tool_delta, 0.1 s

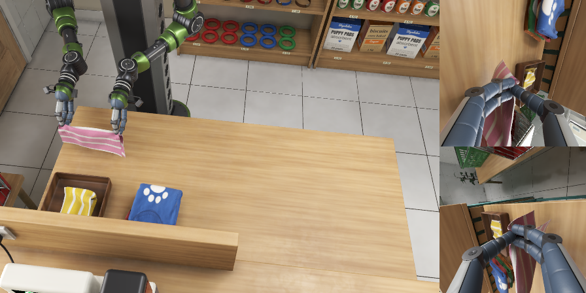R -545 1221 910, -11 69 -71, 11 72 69, 0, tips 0 -4 141, 12 7 144, -12 7 144. L -339 1221 879, -11 69 -71, -11 -72 -69, 0, tips 0 5 142, 12 -5 144, -12 -7 144. Base. Camera 1356, 3 83 56, 100 -4 0

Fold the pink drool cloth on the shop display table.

R500504502t500512494i500490496m500489495 L500496503t500488494i500510495m500510495 B500500500
